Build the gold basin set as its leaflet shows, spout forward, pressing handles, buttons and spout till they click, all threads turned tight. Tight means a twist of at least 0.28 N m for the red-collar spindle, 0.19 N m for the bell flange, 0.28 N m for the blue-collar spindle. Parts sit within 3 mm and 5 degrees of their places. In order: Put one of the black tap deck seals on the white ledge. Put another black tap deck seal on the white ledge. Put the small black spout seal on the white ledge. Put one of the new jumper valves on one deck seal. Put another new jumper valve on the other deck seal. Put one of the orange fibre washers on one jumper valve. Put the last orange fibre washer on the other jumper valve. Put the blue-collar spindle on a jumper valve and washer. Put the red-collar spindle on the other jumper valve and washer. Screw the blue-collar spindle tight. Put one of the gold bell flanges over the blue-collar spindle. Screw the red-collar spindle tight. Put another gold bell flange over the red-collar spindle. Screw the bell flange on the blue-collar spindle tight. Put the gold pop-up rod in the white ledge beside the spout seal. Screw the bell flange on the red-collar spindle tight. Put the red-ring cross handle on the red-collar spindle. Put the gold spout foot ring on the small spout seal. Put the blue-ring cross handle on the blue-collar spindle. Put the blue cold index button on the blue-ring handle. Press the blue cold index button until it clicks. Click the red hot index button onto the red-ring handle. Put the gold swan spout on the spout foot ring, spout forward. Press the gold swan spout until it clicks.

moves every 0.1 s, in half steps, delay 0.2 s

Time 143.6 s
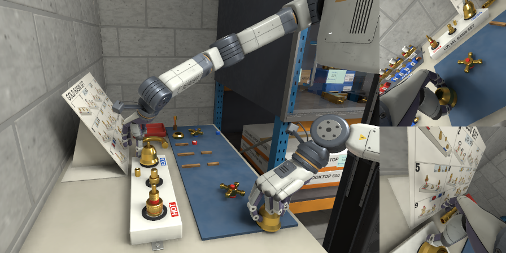C520 R456585431499600499434500575074t525506625i524594626m506595625r490540566l479539559e531511466 L546594365500600500598500521040t514483624i524428625m506427625r490457556l478459551e634539316

R545506468t490491498
R530504452t496488498
R504502447t502488499
R486500453t508489500
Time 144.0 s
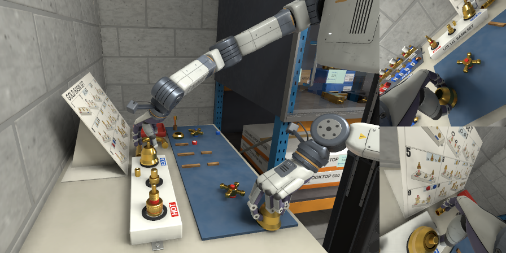C520 R465586431500600500434500575072t504508624i524594626m506595625r490540566l479539559e531513476 L547594366500600500598500521040t514482624i524428625m506427625r490457556l478459551e634539316

R464498468t513494501
R453500487t516499502
R451500513t515504502
R460500536t508508501
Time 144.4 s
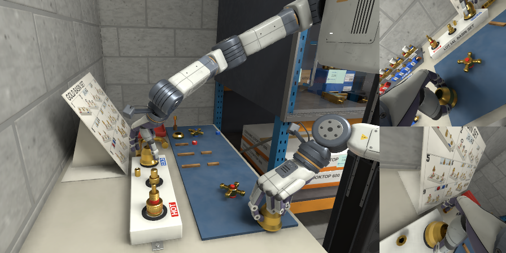C520 R461586422500600499433501574090t512490623i524594626m506595625r490540566l479539559e532512463 L547594365500600500598500521040t514482624i524428625m506427625r490457556l478459551e635539316

R480500549t503510501
R499500552t497509501
R522502544t492507501e491506573
R540504530t491504501
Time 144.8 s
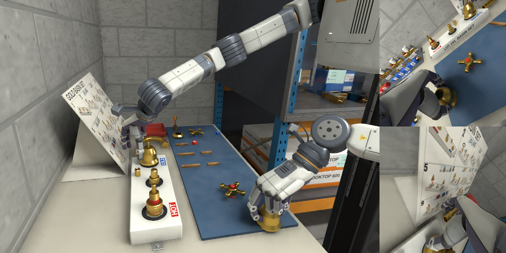C520 R456585428500600500433500575083t527497623i524594626m506595625r490540566l479539559e532511462 L546594365500600500598500521040t515483624i524428625m506427625r490457556l478459551e634539316

R551506508t489498501
R554506484t485493500
R543508461t485487498
R527508443t489482497
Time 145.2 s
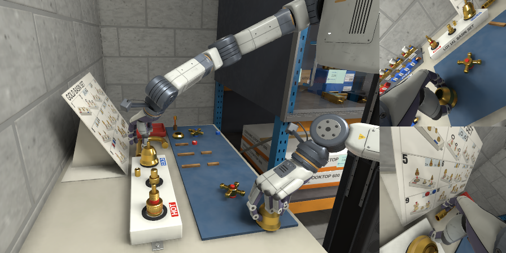C520 R462585434500600499435500576066t518514626i524594626m506595625r490540566l479539559e530512476 L546594366500600500598500521040t515483624i524428625m506427625r490457556l478459551e634539316

R501506442t499482497
R476502452t507486499
R459500477t511493500
R454498494t513499502
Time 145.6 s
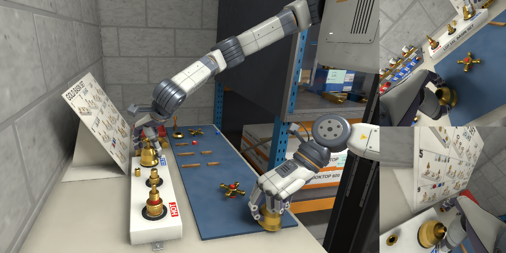C520 R465586425500600500433501574085t502495622i524594626m506595625r490540566l479539559e531513471 L547594365500600500598500521040t515483624i524428625m506427625r490457556l478459551e635539316

R466498508t511504502
Rt507508502
Rt503510502
Rt499509501
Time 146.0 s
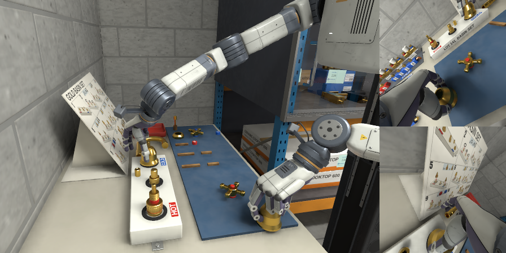C520 R458586423500600500433501574090t518490623i524594626m506595625r490540566l479539559e532511460 L547594365500600500598500521040t515483624i524428625m506427625r490457556l478459551e634539316

Rt497509501
Rt495509501
R499502504t494508501
Rt493508501
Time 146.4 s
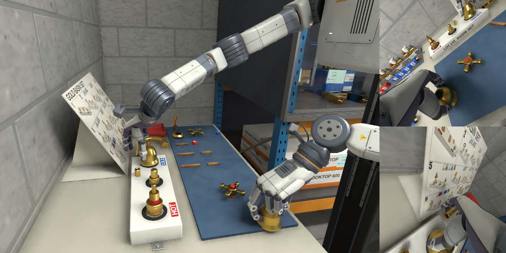C520 R458585423500600500433500575084t521496624i524594626m506595625r490540566l479539559e532511460 L547594365500600500598500521040t515483624i524428625m506427625r490457556l478459551e634539316

Rt492508501
Rt491508501
Rt491507500
Rt490507500
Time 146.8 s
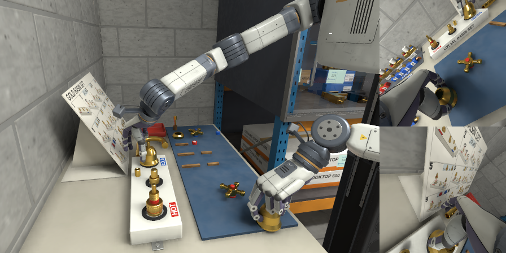C520 R458585423500600499433500575081t519499625i524594626m506595625r490540566l479539559e532511459 L547594365500600500598500521040t515483624i524428625m506427625r490457556l478459551e634539316

R497502516t490507500
R488502532t489507500
R487502547t488507500
R500502557
R521504551t484505499
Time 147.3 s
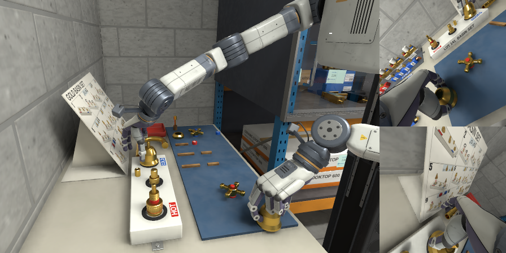C520 R456585425500600499434500575080t520500625i524594626m506595625r490540566l479539559e532510461 L547594365500600500598500521040t515483624i524428625m506427625r490457556l478459551e634539316

R543504536t483499498e493510580
R545504516t488494498 Lt503476495m500512496
Rt495491499
Rt505493500
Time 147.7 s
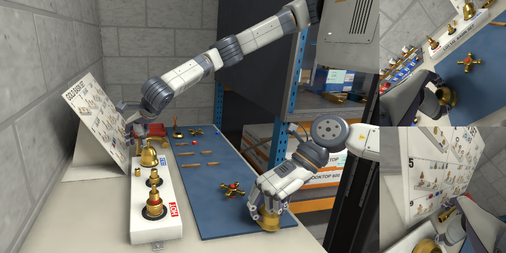C520 R458586433500600500434500575070t509510625i524594626m506595625r490540566l479539559e530512472 L546594366500600500598500521040t515483624i524428625m506427625r490457556l478459551e634539316

R500500497t510495501
Rt511496501
R503500500t511503501i500495500m501495500
R510500504t509502501
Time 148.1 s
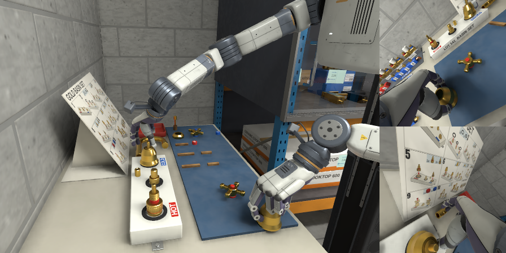C520 R462586434500600500433500574078t505502624i524594626m506595625r490540566l479539559e530512476 L547594365500600500598500521040t516483624i524428625m506427625r490457556l478459551e634539316

R520500505t507503500m500495500
R532502488m500499500
R538502467t502508500i499496500m500496499r500500498l500501499
R530500449t502518499i499490500m500491499r500500497l500500497
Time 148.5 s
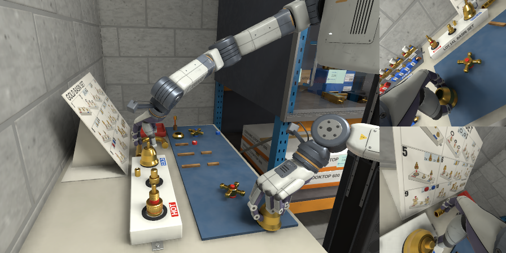C520 R464586435500600500433500574071t513504625i524590625m507590625r490540566l479539559e530513479 L547594365500600500598500521040t516483624i524428625m506427625r490457556l478459551e634539316

R514498443500498500500t502519499i499489500m500489499r500500497l501500497
R498500442500484500500t502496500i501500500m500499501r500500502l500500501 Lt501475494
R486498447500470500500t505487501i501504500r500500502l500500502
R484498464500460500500t508484501r500500502e494488500
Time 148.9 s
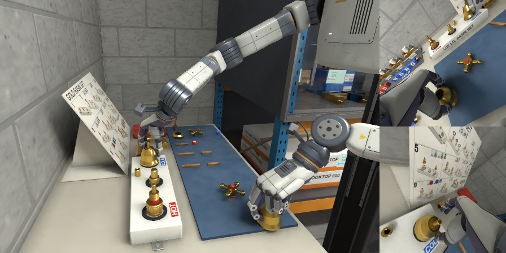C520 R470586427500600500433500574047t510520624i523581626m506582625r490540563l479539557e531514475 L547594366500600500598500521040t516483624i524428625m506427625r490457556l478459551e634539316

R492502488500458500500t504493500m500502500r500500501l500500501e493490529
R499502501500458500500t500499500e494492546
R501500501499458501500t499503500
R500498500499460501500
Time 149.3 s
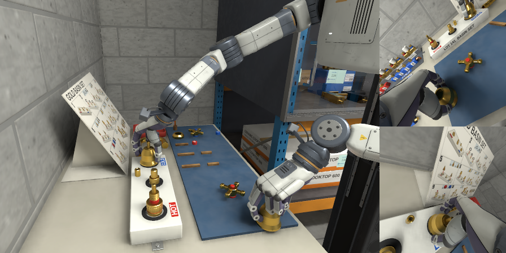C520 R468586419500600501417500556065t516506625i524585626m506585626r490540566l479539559e531513474 L546594365500600500598500521040t515483624i524428625m506427625r490457556l478459551e634539316

R500500500500460500500
R499500499499458499500
R499500499499458499500
R500500500500458500500 Lt500476495
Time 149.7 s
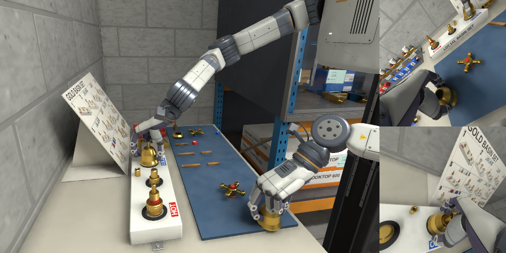C520 R468586420500600500405500531063t515508625i524585626m506585626r490540566l479539559e530512482 L547594366500600500598500521040t515483624i524428625m506427625r490457556l478459551e634539316

R500500500500458500500e496486531
R501500499500458500500
R500500500500460500500
R500500500500460500500
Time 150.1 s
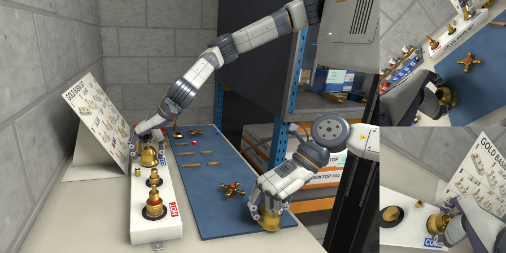C520 R468586419500600500400500502062t515508625i524585626m506586626r490540566l479539559e530510489 L547594366500600500598500521040t515483624i524428625m506427625r490457556l478459551e634539316

R499498499497458500500
R500500500499458499500
R500500500500458500500t500504500i500495500m500495500e495480517
R500500500500460500500 Lt502475495
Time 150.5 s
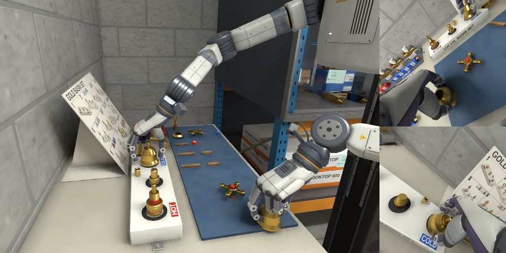C520 R468586419500600500403500474062t515508625i524585626m506586626r490540566l479539559e529508494 L547594365500600500598500521040t514483624i524428625m506427625r490457556l478459551e634539316

R500500500500460500500t500504500m500495500
R503500500500458500500t500504500i500495500m500495500
R503500503500460500500t500504500i500495500m500495500
R502498504499474501500t500504500i500495500m500495500
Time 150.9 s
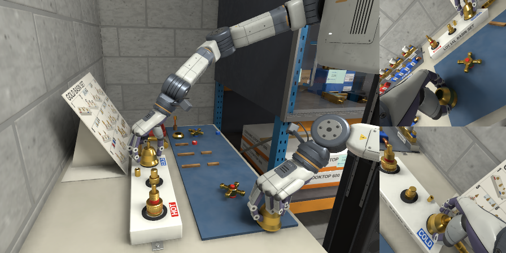C520 R468586419500600500414500448054t515512625i524580626m506581626r490540566l479539559e528505497 L547594365500600500598500521040t514483624i524428625m506427625r490457556l478459551e634539316

Rt500504500i500494500m500494500
R503500500500498500500t500504500i500494500m500494500
Rt500499500i500499500m500498500
Rt500508499i499496499m500496499r500500499l500500499
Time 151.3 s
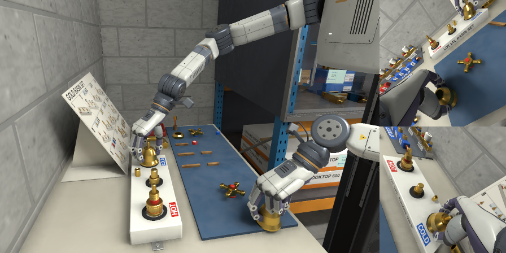C520 R468586419499600500426499433044t515516625i524575626m506574626r490540566l479539559e528502498 L547594365500600500598500521040t514483624i524428625m506427625r490457556l478459551e634539316

Rt501518497i499492498m500492497r500500497l501500498
Rt502525495i498488497m500489496l501500497
Rt502523495r500500497 Lt503475494
Rt502524494i498486497m499487496r500500497l501500497
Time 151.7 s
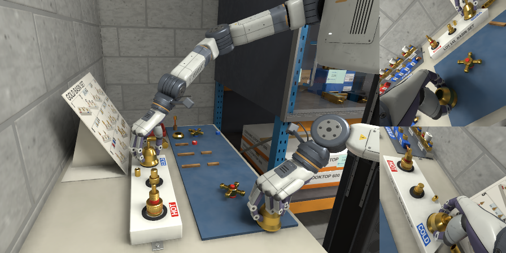C520 R468586419500600500426500433042t515517624i524574625m506573626r490540565l479539559e528502498 L547594365500600500598500521040t514483624i524428625m506427625r490457556l478459551e634539316

R501500499499504499500t503532491i498482496m499483494r500500497
R501500499499510499500t503534490i498481496m499482494r500500497l500500498
R501500501500520500500r500500497l500500498e500502497
R501502501500528500500l500501498
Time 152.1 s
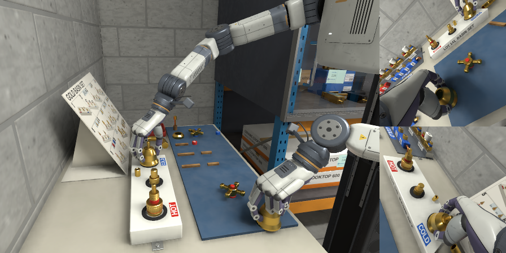C520 R469586419500600500425500434040t515518624i524573625m506573625r490540561l480539555e528503498 L547594365500600500598500521040t515483624i524428625m506427625r490457556l478459551e634539316

R500502500500534500500
R500502500501538499500t507534489i498482495r500501498l500501499
R499500501503538500500
R500500503501538501500
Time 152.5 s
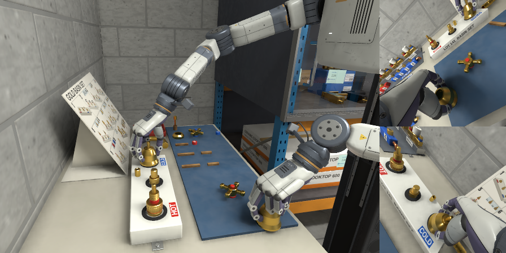C520 R469586419500600499414500450040t511518624i524572626m505573625r491540558l479540553e529505497 L547594365500600500598500521040t515483624i524428625m506427625r490457556l478459551e634539316

R500500503500532500500t510534489r499501499l500501499
R500500503500524500500
R499500501500518500500
R500500500500498500500t512534489i496482495r500502499l500501499
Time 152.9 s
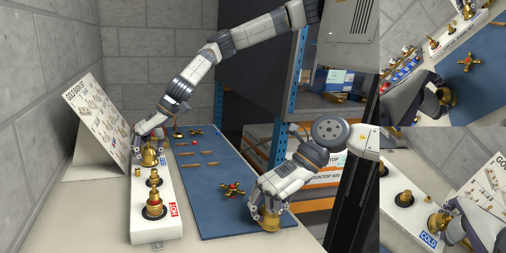C520 R469586419500600500405500470039t511518624i525572625m506573625r490541557l479541552e530508495 L547594365500600500598500521040t515483624i524428625m506427625r490457556l478459551e634539316

hold
hold
hold
hold
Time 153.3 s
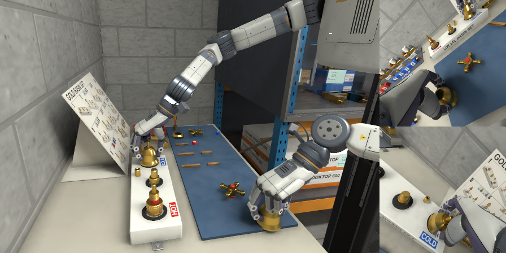C520 R469586419500600500404500470040t512518624i525572625m505573625r490543556l478542551e530508495 L547594365500600500598500521040t515483624i524428625m506427625r490457556l478459551e634539316

Rt509527494i497486497m500487496
Rt503509499i499495499m500495499
Rt500499500i500501500m500501500
Rt500497500i500503500m500503500
Rt501496500i500505500m500505500
Rt502488499i499514499m500514499r500498504l500498504
Rt502490500m501512500r500499504l500499503
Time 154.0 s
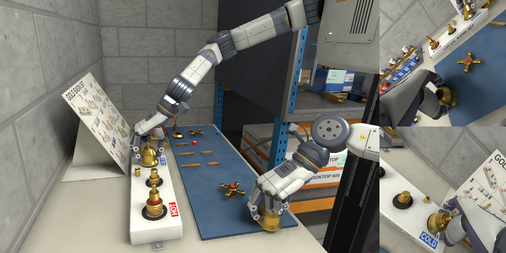C520 R469586419500600500404500471044t512516624i525574626m505575626r490543556l478542551e530508495 L547594365500600500598500521040t515483624i524428625m506427625r490457556l478459551e634539316

Rt502495500i499507500m501507500r500498507l501498506
hold
Rr500500504l500500503
Rr500500502l500500502
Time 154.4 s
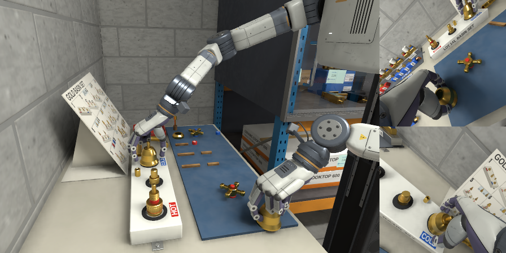C520 R469586419500600500404500471067t514506624i524587625m506587625r490541560l478540554e530508495 L547594365500600500598500521040t515483624i524428625m506427625r490457556l478459551e634539316

Rr500500502l500500502
hold
Rr500500502
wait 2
R502468507500498500500 L500468500500498500500
R504442522500496500500t500507501i500495500m500494500 L494436500500496500500
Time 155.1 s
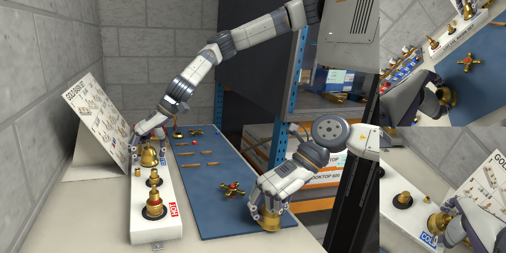C520 R469586419500600500404500471065t515507624i524586626m506587626r490541566l478540559e530508495 L547594365500600500598500521040t515483624i524428625m506427625r490457556l478459551e634539316

R509442559500488500500t500513501i500489500m500488500 L476418500500486500500
R518468597500480500500t500512500i500489500m500488500e518462600 L455422500500476500500
R521488618500474500500t500510500i500488500m500488500e532460612 L432434501500468500500
R521494623499468499500t500503500i500494500m500494500 L416446500500464500500
